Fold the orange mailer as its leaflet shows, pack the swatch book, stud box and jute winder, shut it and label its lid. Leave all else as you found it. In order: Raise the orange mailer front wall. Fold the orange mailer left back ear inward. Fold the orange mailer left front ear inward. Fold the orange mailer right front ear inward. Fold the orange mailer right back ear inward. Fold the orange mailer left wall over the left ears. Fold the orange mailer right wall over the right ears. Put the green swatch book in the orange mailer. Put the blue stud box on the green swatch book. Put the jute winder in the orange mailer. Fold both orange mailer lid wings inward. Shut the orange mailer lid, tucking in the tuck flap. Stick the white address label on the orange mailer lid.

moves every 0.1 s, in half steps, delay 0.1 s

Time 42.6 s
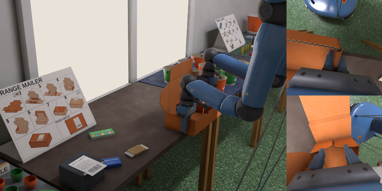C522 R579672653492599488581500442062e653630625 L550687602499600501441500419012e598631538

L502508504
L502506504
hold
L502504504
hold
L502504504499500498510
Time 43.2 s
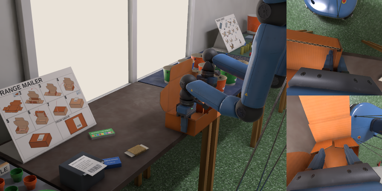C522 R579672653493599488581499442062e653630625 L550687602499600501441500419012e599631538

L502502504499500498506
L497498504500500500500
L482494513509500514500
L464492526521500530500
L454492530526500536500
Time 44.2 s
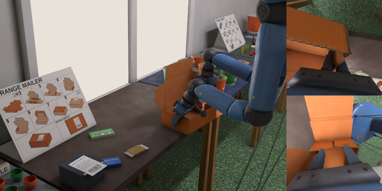C522 R579672653493599488581499441062e653630625 L537683612461587530440500420015e605631529

L493506503
L494508501501494502493
L496516500
L496524500
L495534498
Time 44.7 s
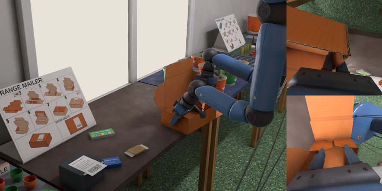C522 R579672653492599489581499441062e653630625 L537683613461587532438501421015e605631529

L495542498
L496550497
L496554497
L497550495
L497542495
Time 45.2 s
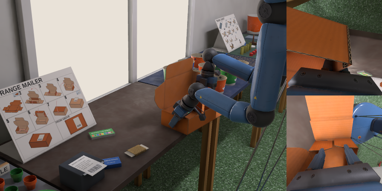C522 R579672653492599489581500442062e653630625 L537686613461586533438503422015e605631529

L497526495
L497510495494492501504
L497506495
L498506496
hold
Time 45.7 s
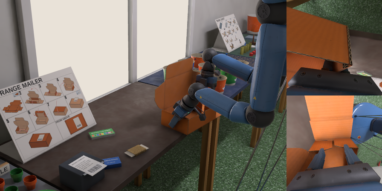C522 R579672653493599488581499442062e653630625 L537686613461586533438502421015e606632529

hold
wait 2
L497506499494500501500
L501504502494506501500
L502502504496510500500
L502504504496510502500
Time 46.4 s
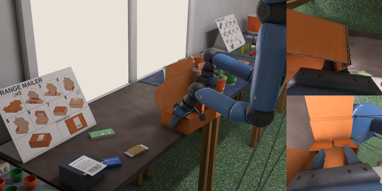C522 R579672653493599488581499442062e653630625 L537686613462586533435501424014e606631529

L502510504498506501504
L502518504
L502526504
L501534502
L501542502
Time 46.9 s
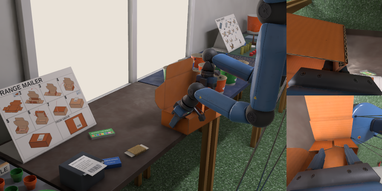C522 R579672653493599488581499442062e653630625 L537686613463586534432500426013e605631529

L501548502
L501550502
hold
hold
L501546502
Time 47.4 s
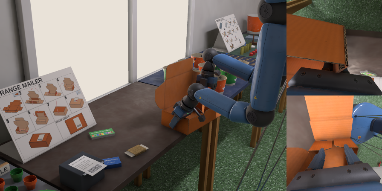C522 R579672653493599488581499442062e653630625 L537686613463587534432500426013e605631530

hold
hold
L501546502500500500509
L498546501
hold
L498544501
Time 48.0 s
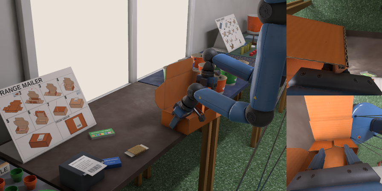C522 R579672653493599488581499442062e653630625 L537687613465588532432500426014e605631530

L496542502
hold
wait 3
L496534502504500505490
L498524501
L499516503
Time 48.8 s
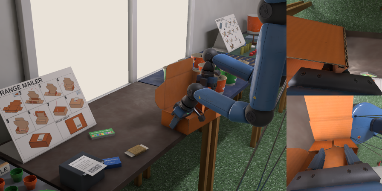C522 R579672653493599488581499442062e653630625 L537687613465588532432500427014e605631530

R499508503500502500500 L501508502
R509480505501514502500 L502506504
R522452510499526503460
R550466523493532503460
R578498534483534506460
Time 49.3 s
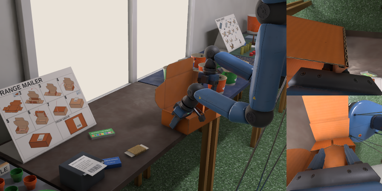C522 R583666654490599489573500432062e657631623 L537687613464587533432500427013e605631529

R590516537469550510460
R589518535458568515460
R586516537452578516469
R584514538452578516500
R581518541452578516500
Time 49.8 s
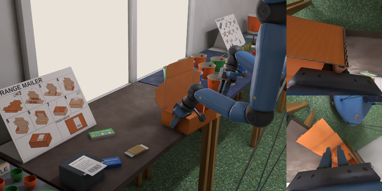C522 R607669664464588468525476406007e669631614 L538687613464587533432500427013e605631529

R574526545452578516500
R552550549452578516500
R524574551452578516500
R499588549452578516500
R480592542456572514500
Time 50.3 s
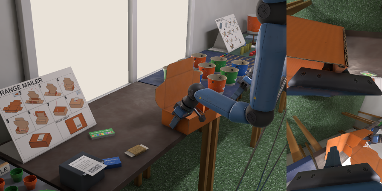C522 R621682676427563474469435431000e667631613 L538687613464587533432500427013e605631529

R464588521473544508500
R452578501492516502500
R446548479
R449514466499500498500
R470472479498498501500
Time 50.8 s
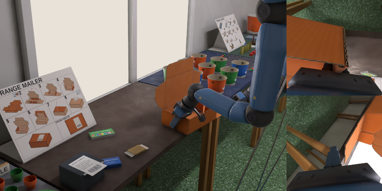C522 R610699677418555485457423453000e667631614 L538687613464587533432499427013e605631529

R492436497496498502500
R497422504494496501500
R490422498494490496500
R488428488491482491500
R490438478488478488500
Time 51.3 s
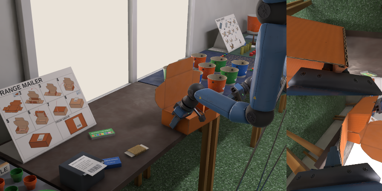C522 R607681675420556478458421455000e668631612 L538687613464587533432500427013e605631529

R485448478490480487500
R479456479494482487500
R475458479495484489500
R474460477495486489530
R467462467497484484500
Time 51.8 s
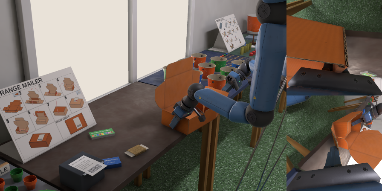C522 R602668669432562461456423453000e667631616 L538687613464587533432500426013e605631529

R458468458500480476540
R452478450504480471540
R450488444509482467540
R456498452515490471540
R462508462520498477540
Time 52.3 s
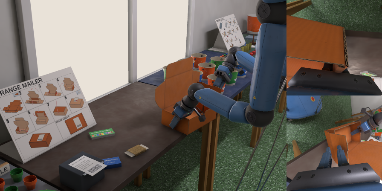C522 R590662656458579455447438442036e664631621 L538687613464587533432500426013e605631529

R467518471526504485527 L500508500
R463526478533508491500
R465536486540510495500
R469546495543510498500
R477550507546510498500
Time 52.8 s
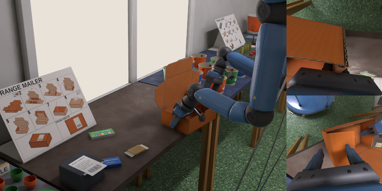C522 R581668650467593484437465431071e667631618 L537687613464587533433500426013e605631529

R485550516548508499494
R494544525547506502500
R498540529544504504460
R498538523536504505460
R495534518526502508460
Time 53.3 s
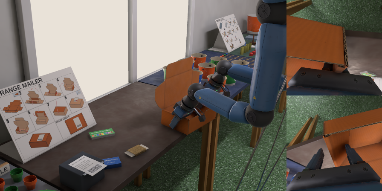C522 R578680655466590526433496426057e674631615 L537687613464587533433500426013e605631529

R496526511514500507460
R502518508504500500472
hold
R510514511502502495500
hold
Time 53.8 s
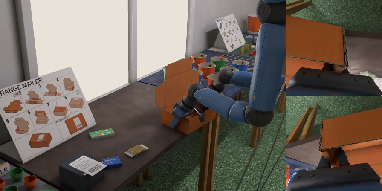C522 R576683655460586532433496426022e677631615 L538687613464588532433500426013e605631530

R506512508
R505510506
hold
R505508506
R504506505
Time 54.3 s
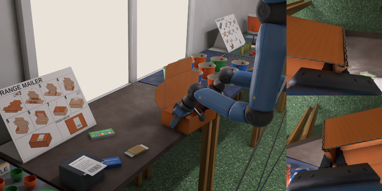C522 R577683656461586533433497426016e677631615 L538687613464587533433500426013e605631529

hold
hold
hold
R499500503 L496502497
R493494499502498495500 L492498493
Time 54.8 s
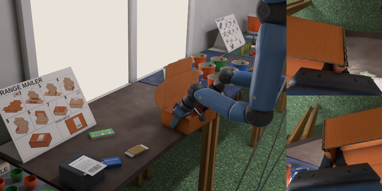C522 R577683656461586533432498426015e676631615 L538687613464587533433500426013e605631529

R473492484 L476496478501498502500
R452492467499496498493 L459496460501496502500
R437496459497494499494 L448498449501494502500
R429498456497492499494 L441500444501494502500
R427498453497492499500 L438500443501494502500
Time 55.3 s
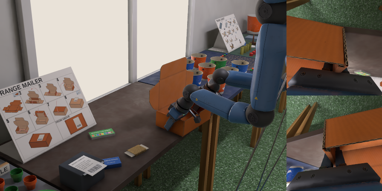C522 R566682649461586533436500423013e666631618 L528686604463587532436500423013e606631529

R428500454497494499500 L438500443499494503500
R430500453497494499500 L441500444499494503500
R433500456497494499500 L444500447499494503500
R443500463497494499500 L452504454499494503500
R453502471497496499500 L463506464501496502500
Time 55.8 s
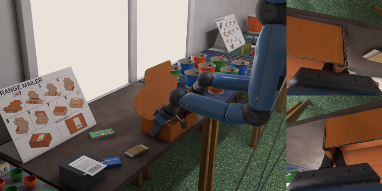C522 R546682637459586530441500419013e649630618 L511686590461587529441501419013e602631531

R472502482497496499500 L476504478
R488502493 L489504490
L496504497500500504500
hold
hold
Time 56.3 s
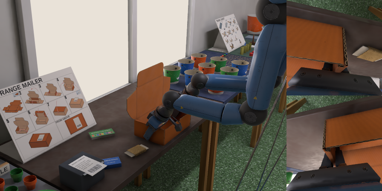C522 R541682634459586529443500418013e645629618 L507687586460587528443500418013e601631532

R499504503499500498505
R500508504
R500516504
R502524504
R503532505
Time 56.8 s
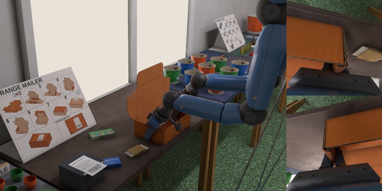C522 R540683634459587528443500418013e644628618 L507687585461588527443500418013e600631532

R504540505500502500509
R505544506 L497500504
R505536506
R505540506
R504544509
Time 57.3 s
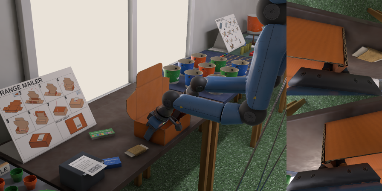C522 R540687634459587527443499418015e643628618 L507687585461588526443500418013e600631532

R504544509
hold
hold
hold
hold
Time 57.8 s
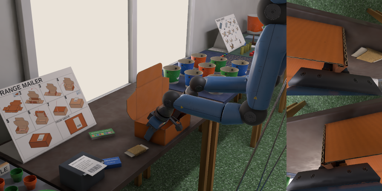C522 R541687633460588526443499418014e643628618 L507687585461588526444500417013e600631532

R502538510 L495500504505504506500
R502522508
R502504508
R501502506 L495502504
hold
hold
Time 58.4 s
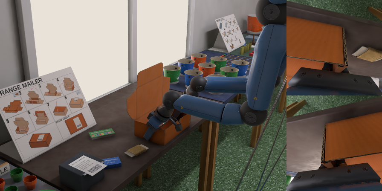C522 R541687634460587528442500418014e644629618 L507687585460587528443500418013e601631532

hold
R498502501500500500500 L498502501500500500500
hold
hold
hold
